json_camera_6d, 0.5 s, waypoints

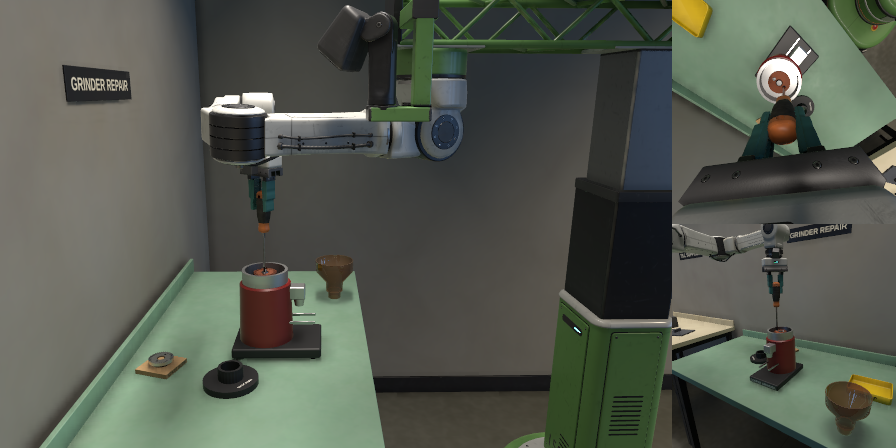R -176 -45 1279, 0 97 24, 79 15 -59, 31. Base. Camera 640, 0 -97 -24
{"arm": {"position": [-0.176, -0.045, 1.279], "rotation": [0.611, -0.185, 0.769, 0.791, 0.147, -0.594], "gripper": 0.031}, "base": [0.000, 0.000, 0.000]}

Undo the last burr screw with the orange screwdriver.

{"arm": {"position": [-0.175, -0.051, 1.278], "rotation": [0.999, -0.004, 0.032, 0.032, 0.238, -0.971], "gripper": 0.021}, "base": [0.000, 0.000, 0.000]}
